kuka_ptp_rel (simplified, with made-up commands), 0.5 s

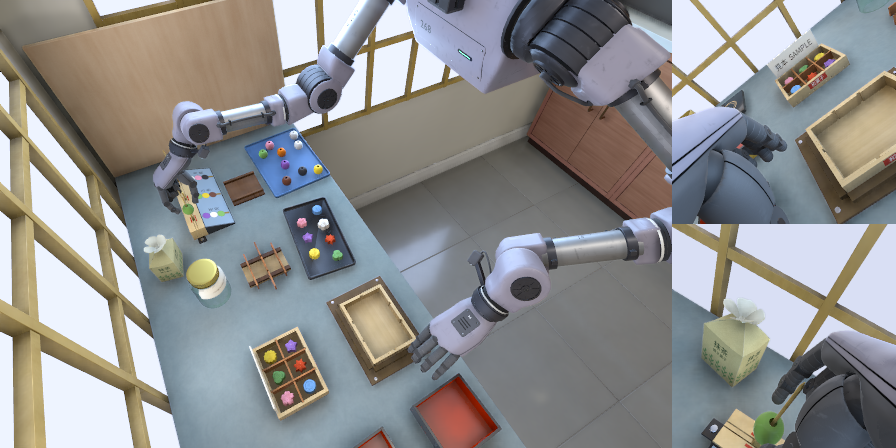R joints 35 -1 62 14 -61 -4, 672 -206 898, -2 22 -98, 100 10 0, 23, tips 15 19 124, 22 69 126, 5 44 64, -12 42 57, -27 39 52. L joints -47 55 127 8 -40 49, 307 399 907, 0 0 -100, -100 0 0, 96, tips 15 12 123, 26 -105 124, 5 -106 125, -16 -106 122, -40 -102 103. Torso joints 540. Base. Camera 598 536 1654, -26 -53 -81, -88 47 -2

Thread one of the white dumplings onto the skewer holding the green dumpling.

R: PTP_REL {A1 -4.57, A2 2.04, A3 22.58, A4 0.14, A5 -17.53, A6 4.29}
R: GRIP(29.6)
R: SET_thumb({thumb_x -0.2, thumb_y 0.3, thumb_z 0.1})
R: SET_index({index_x 0.1, index_y 2.5, index_z 0.0})
R: SET_middle({middle_x 0.0, middle_y -0.3, middle_z 6.2})
R: SET_ring({ring_x 0.3, ring_y -0.5, ring_z 5.1})
R: SET_little({little_x 0.5, little_y -1.0, little_z 5.2})
L: PTP_REL {A1 -0.23, A2 0.21, A3 0.03, A4 -0.21, A5 0.12, A6 0.37}
